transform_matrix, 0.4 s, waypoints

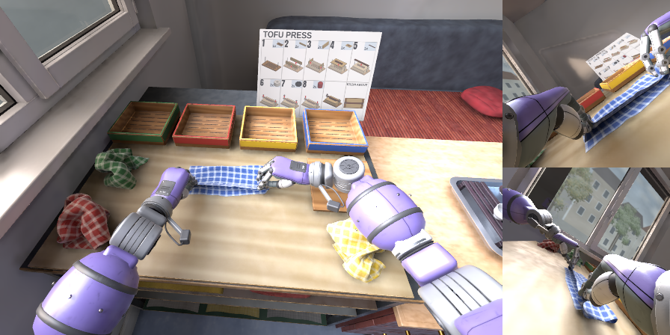R 525 -31 40, 10 59 -80, 28 75 59, 0, tips 13 51 121, 22 50 126, 2 53 128, -12 47 122. L 531 169 39, 57 -9 -82, -81 14 -57, 0, tips 14 -48 123, 23 -51 126, 4 -47 126, -13 -47 122. Base. Head 0 50. Camera 173 0 539, 64 0 -77, 0 -100 0
right matrix: -0.955 0.279 0.098 0.525 0.281 0.754 0.594 -0.031 0.092 0.595 -0.798 0.040; gripper: 0.000; thumb: 0.013 0.051 0.121; index: 0.022 0.050 0.126; middle: 0.002 0.053 0.128; ring: -0.012 0.047 0.122
left matrix: -0.168 -0.807 0.566 0.531 -0.986 0.139 -0.095 0.169 -0.002 -0.574 -0.819 0.039; gripper: 0.000; thumb: 0.014 -0.048 0.123; index: 0.023 -0.051 0.126; middle: 0.004 -0.047 0.126; ring: -0.013 -0.047 0.122
base: 0.000 0.000 0.000
head: 0.002 0.872

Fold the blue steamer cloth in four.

right matrix: -0.953 0.286 0.097 0.519 0.286 0.750 0.596 -0.031 0.098 0.596 -0.797 0.039; thumb: 0.021 0.084 0.099; index: 0.018 0.024 0.111; middle: 0.005 0.034 0.118; ring: -0.012 0.048 0.122
left matrix: -0.168 -0.807 0.566 0.523 -0.986 0.139 -0.093 0.169 -0.004 -0.574 -0.819 0.037; thumb: 0.022 -0.084 0.099; index: 0.017 -0.023 0.110; middle: 0.006 -0.035 0.118; ring: -0.013 -0.048 0.122
head: 0.001 0.872
